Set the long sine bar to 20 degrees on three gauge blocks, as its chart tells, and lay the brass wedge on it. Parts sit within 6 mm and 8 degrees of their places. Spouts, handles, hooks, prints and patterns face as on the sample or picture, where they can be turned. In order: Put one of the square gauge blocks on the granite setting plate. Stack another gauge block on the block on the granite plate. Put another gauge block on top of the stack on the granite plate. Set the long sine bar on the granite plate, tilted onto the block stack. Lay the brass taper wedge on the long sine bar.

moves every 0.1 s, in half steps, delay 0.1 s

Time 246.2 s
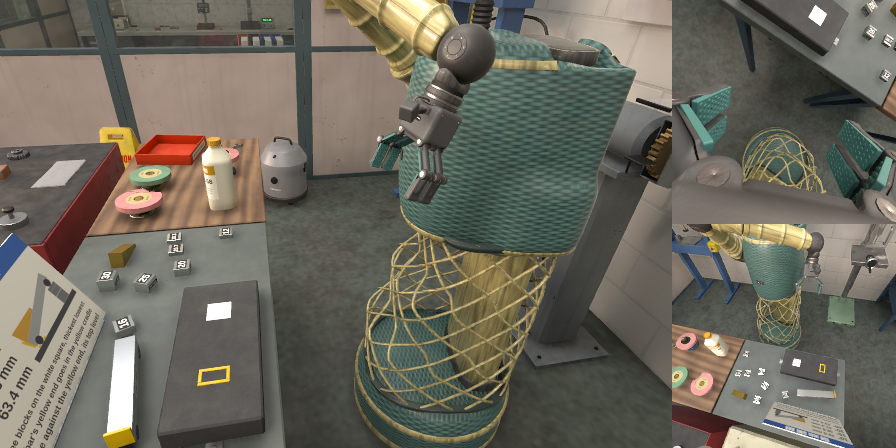C532 R532578417461592490459492591112e490489518

hold
Re489512497
Re474534494
Re465548492
Re464552490
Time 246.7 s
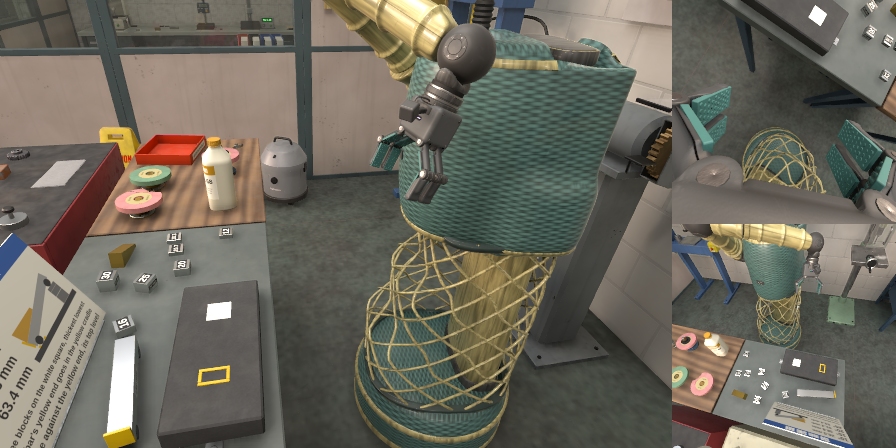C532 R532578417461592490459492591112e487492517

Re466552489
Re470550487
hold
hold
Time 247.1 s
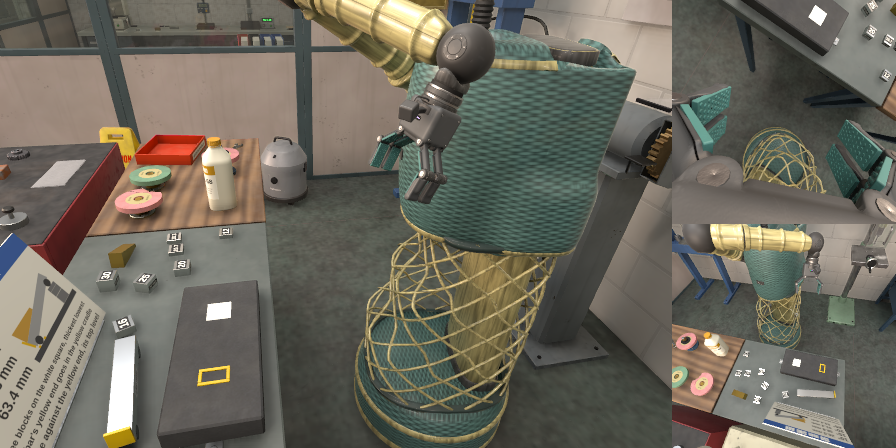C532 R532578417461592490459492591112e480504515

hold
B500500501
B500500508
B500500521
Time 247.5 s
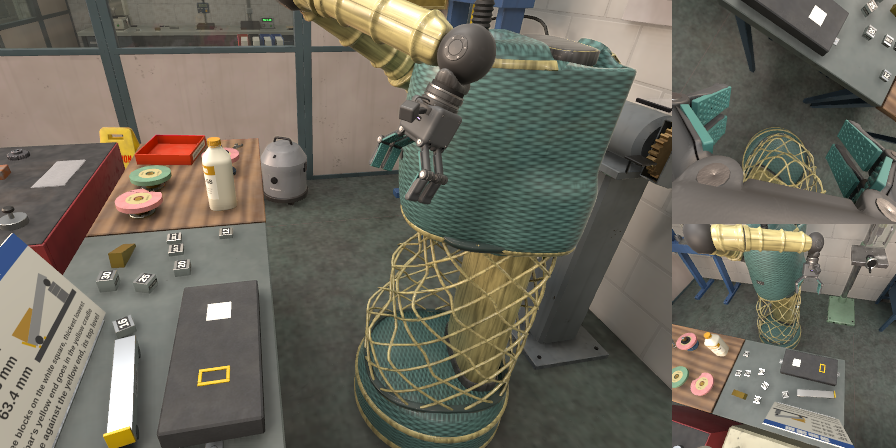C532 R532578417461591490459492591112e480504515

R502500499e496508498 B500500535
R503500498e498506497 B500500548
B500500559
R502500499 B500500567
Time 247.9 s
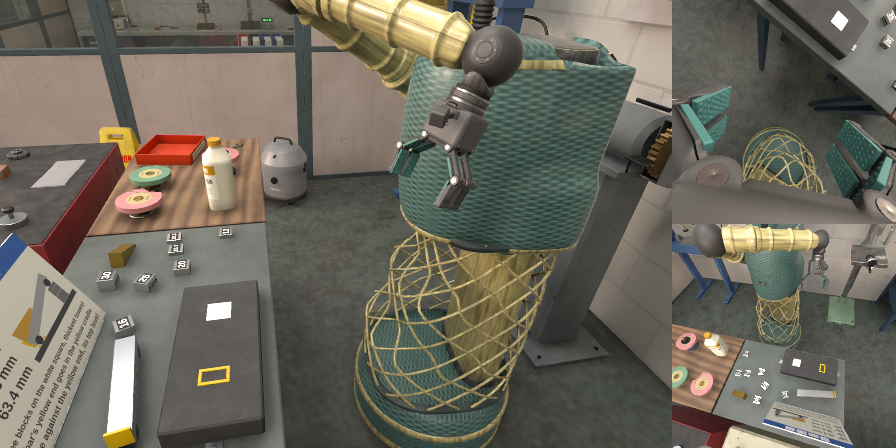C532 R543578410463592485448492585112e479505503

B500500571
R502500499 B500500573
B500500571
B500500566
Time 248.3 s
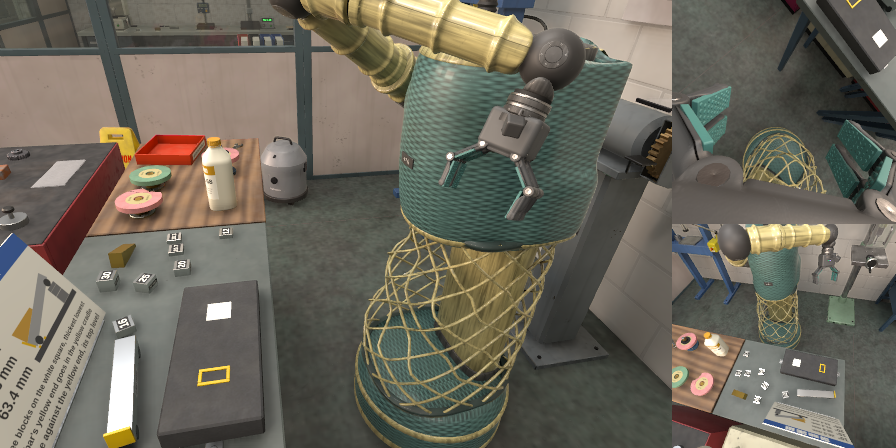C532 R566578400466592478431492572112e483505478

B500500557
R498500501 B500500546
B500500534
R498500501 B500500519
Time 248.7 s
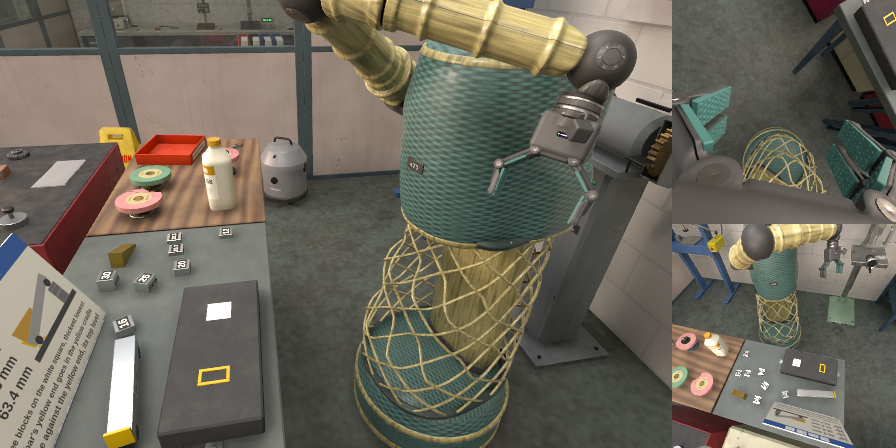C532 R583578397470591473421492561112e491505458

hold
R497498502
hold
R500500500
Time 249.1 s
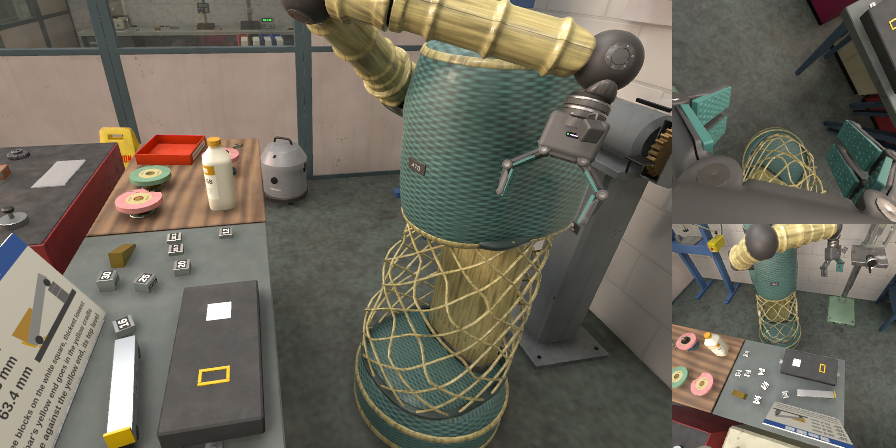C532 R586578396471591472419492558112e492505455

hold
hold
hold
R472506504498504501500
R445512509497510502497
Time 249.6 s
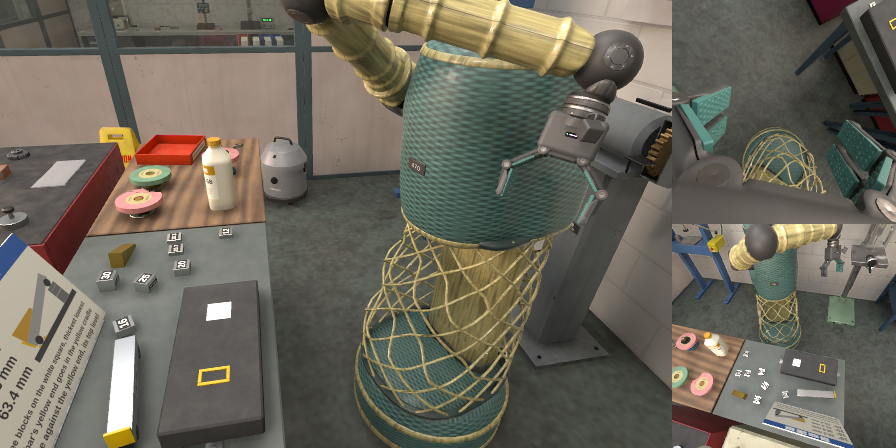C532 R586578396471591472419492558112e492505455

R420514514495514503500
R406516517495516503490
R400518519493516504500e438504552
R397520518494518506493e440506553
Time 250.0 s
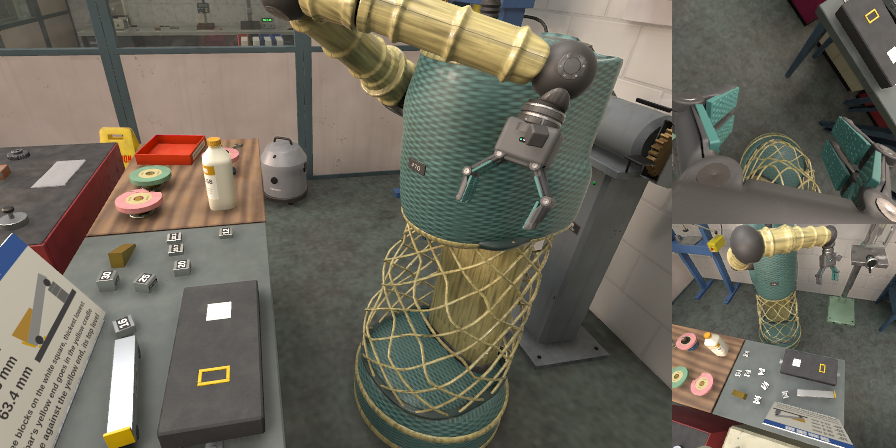C532 R567582399466590472426493567101e482505463

R397520518494518506500
R399520517494518506493
R399518517496518505500
R397520518496518505493
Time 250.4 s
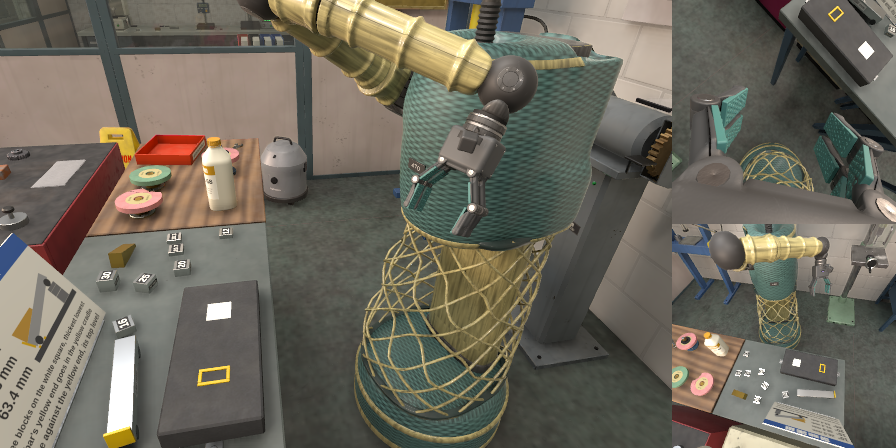C532 R548586402460587472435495576087e469506475

R397520518495518507500e455510554
R399520517495518507493
R400520519495518507500
R400520519495518507493
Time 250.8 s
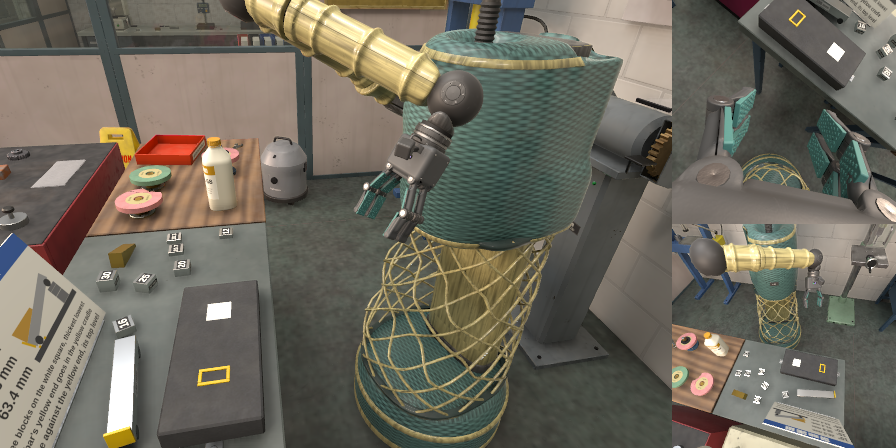C532 R525590405453585474446495584073e458508488

R399520517495518507500
R399520517497518506493e465518551
R397522518497518506500
R397522518498518508500
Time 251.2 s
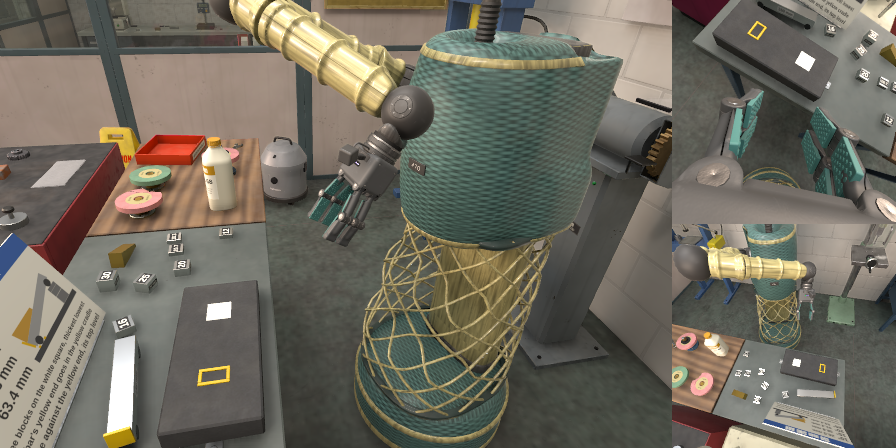C532 R500596410446581479459496591059e450511500

R399522517496518509500
R401522516496518509500
R400522519498518508500
R400524519497518506497e476524539
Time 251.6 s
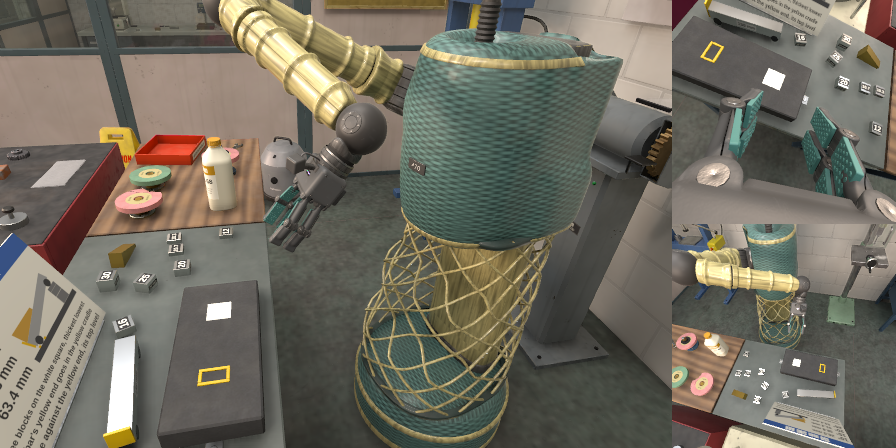C532 R477601413439577485472497596059e444514510

R399524517497518506500e477526536
R399526517498516508500e481524532
R401526516499516510500
R402526518498518508500
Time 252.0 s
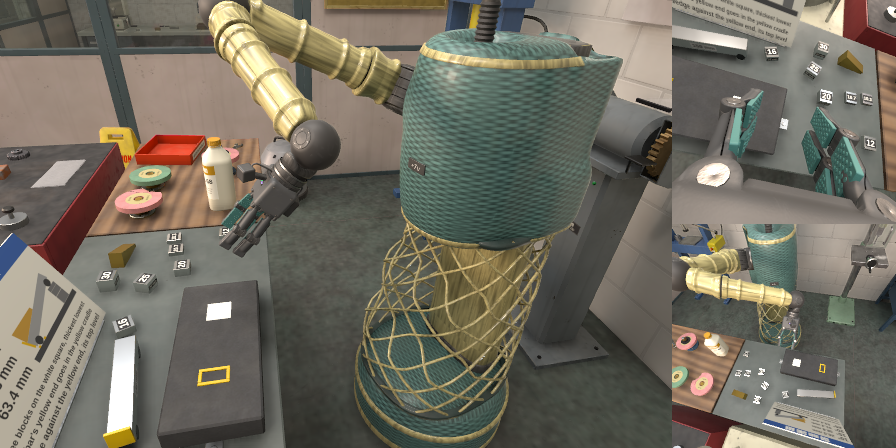C532 R458605416434575491484498599059e439519518

R402528518498518508500
R402528518499518510500
R403528517499516510500
R402530515498516508500
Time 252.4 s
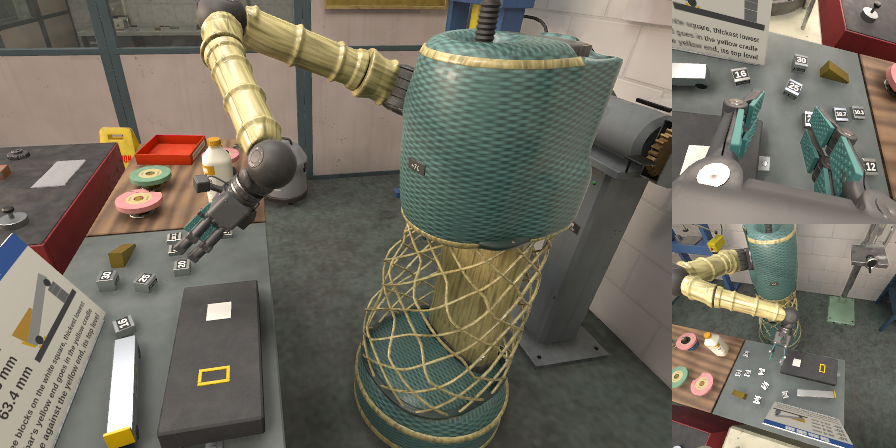C532 R433612420428570500499498600056e436524523

R403532517498518508500
R405532516500518507500
R416528511500514507500
R434522510500510507500
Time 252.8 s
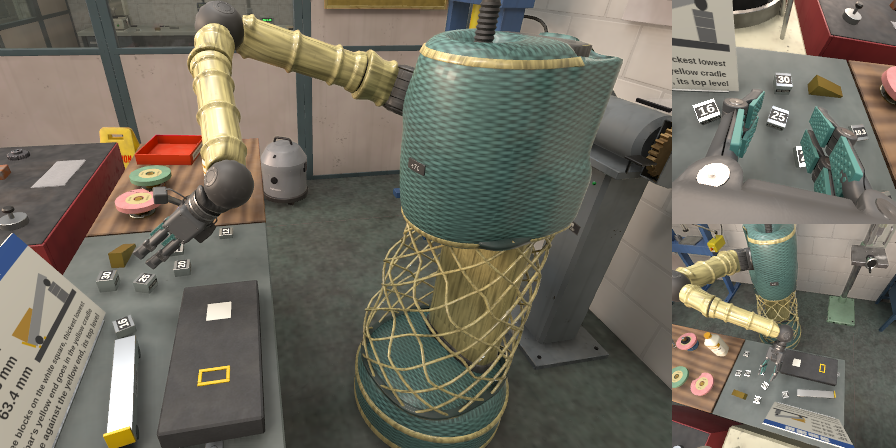C532 R414618423426567508511499599056e433530525

R462512506500506504500
hold
hold
hold
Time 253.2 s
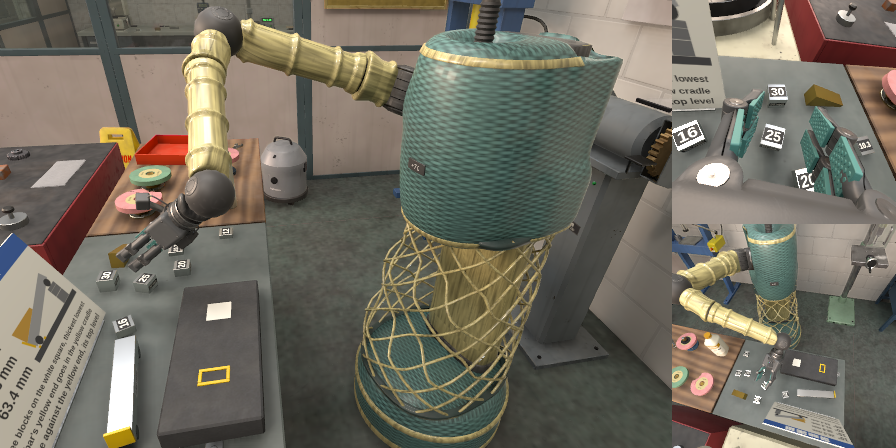C532 R405622425425565512516500599056e433533524

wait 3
R502498499
hold
R502500499
hold
hold
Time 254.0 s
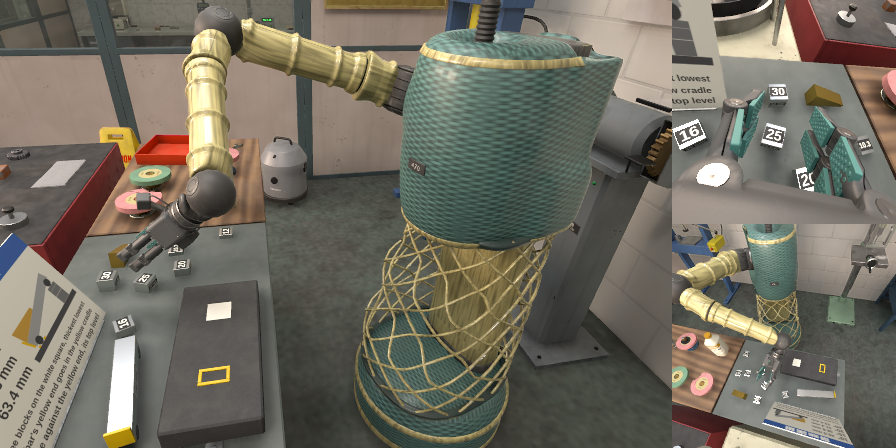C532 R405622424424564512516500599056e433532524

R493520500
R487542501498502501500
R485554502
R487552501
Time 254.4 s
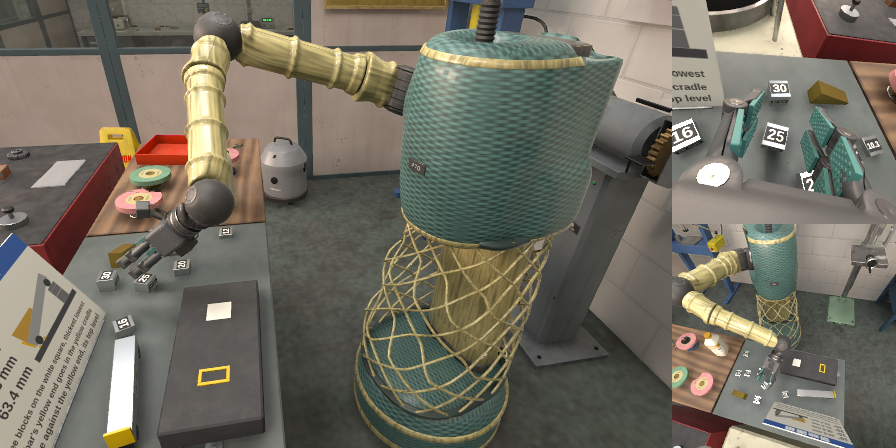C532 R403628424424564513517500599056e432535523

R491544501
R497536502
R498526501
R500518500
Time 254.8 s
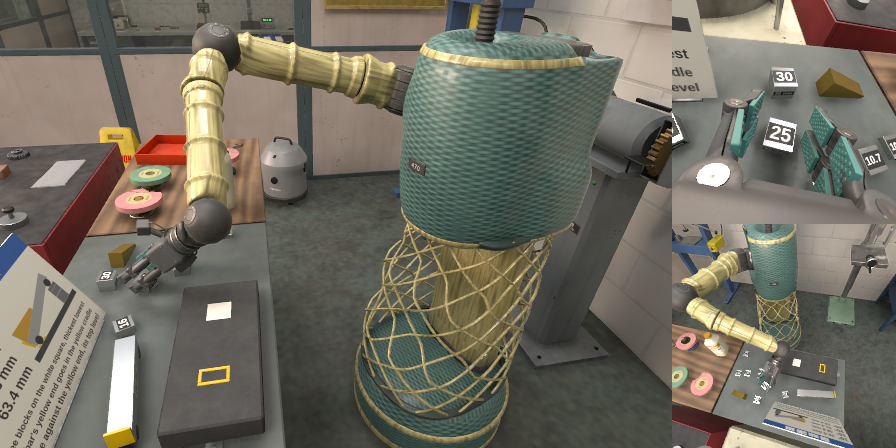C532 R401637425424564513517501599056e431541521

hold
R502502499
R502500499500502500460
R500500500500502500460
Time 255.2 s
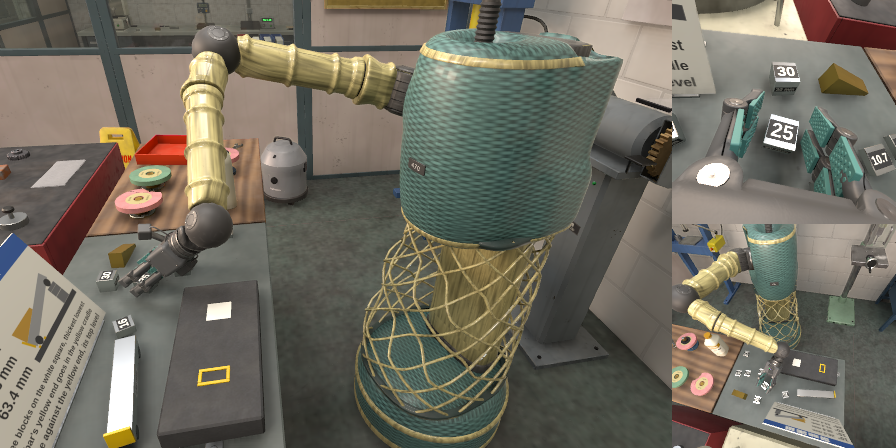C532 R401639425424564513517501599056e431543521

R500498500500500500460
R500498500500500500461
hold
hold
hold
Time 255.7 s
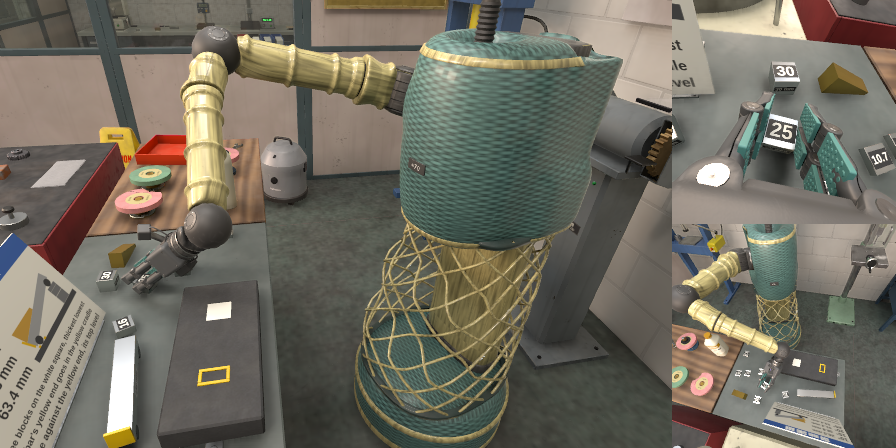C532 R401639425425564513518501598034e431543520

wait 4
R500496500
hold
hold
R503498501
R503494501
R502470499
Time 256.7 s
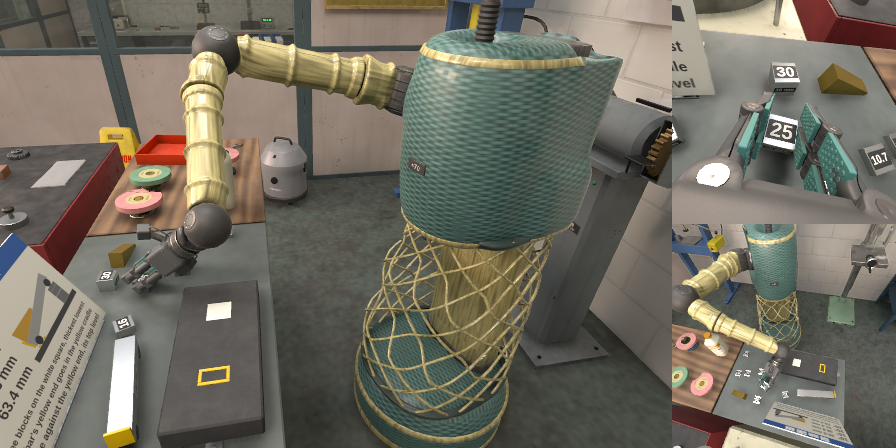C532 R401639425425564513518501598034e431543521

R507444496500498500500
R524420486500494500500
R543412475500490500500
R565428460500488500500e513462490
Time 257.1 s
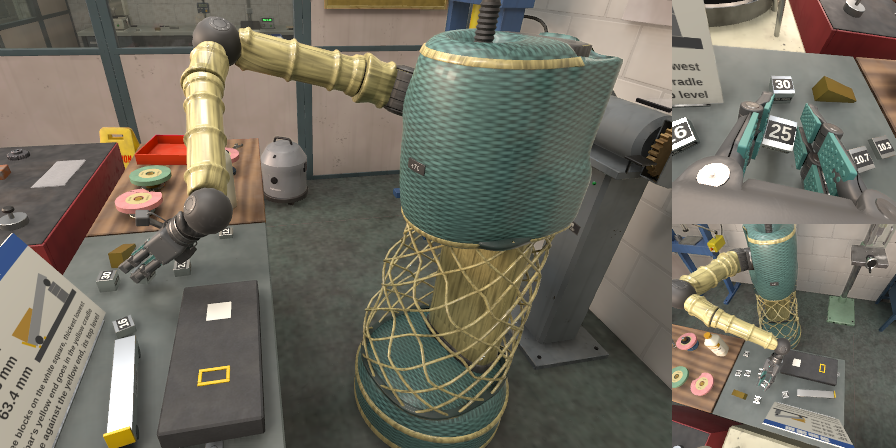C532 R403628423424564511515501599035e432536522

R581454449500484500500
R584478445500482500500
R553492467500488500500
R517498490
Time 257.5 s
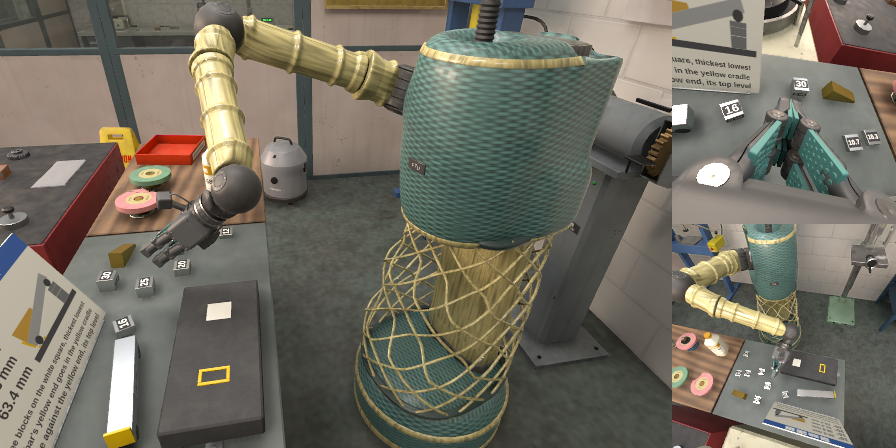C532 R417617415423564503506501600000e435529518

hold
R498500501500500500530
R491504508500494500500
R476510518500484500540
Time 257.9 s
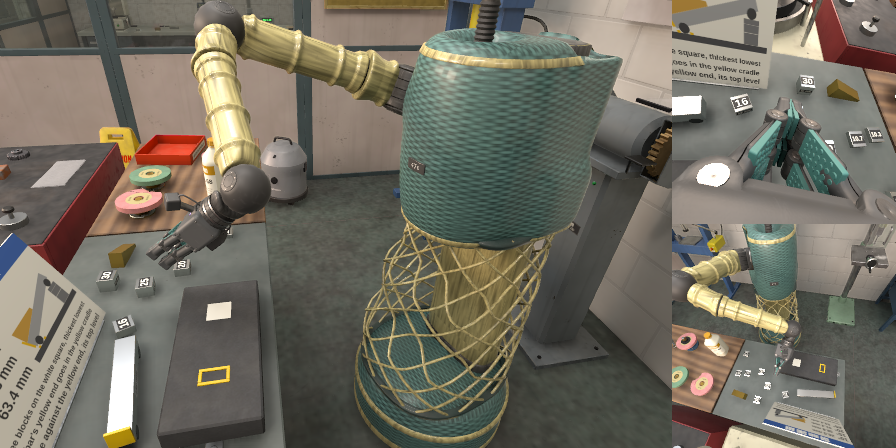C532 R421616413423564501502501600000e435529517

R455520530500476500540
R444530539500470500519
R448534537500470500500
R457530529499474498500
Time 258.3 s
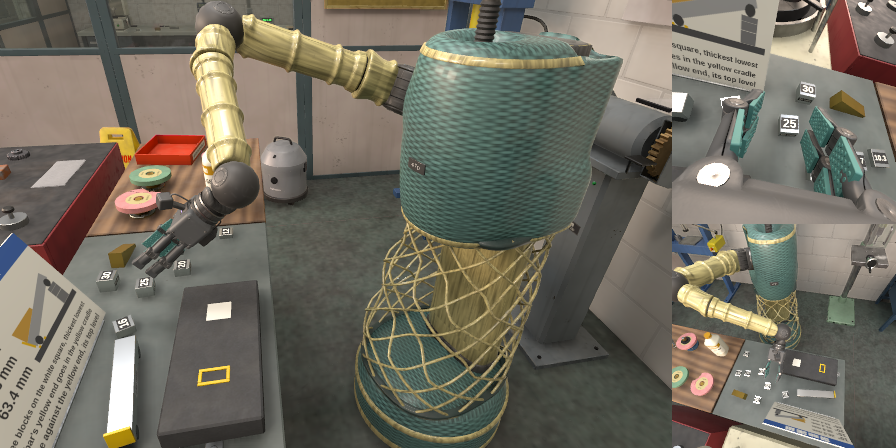C532 R415619417424564491489501599055e432530529

R473520518500484500500
hold
R500500500500500500500
hold
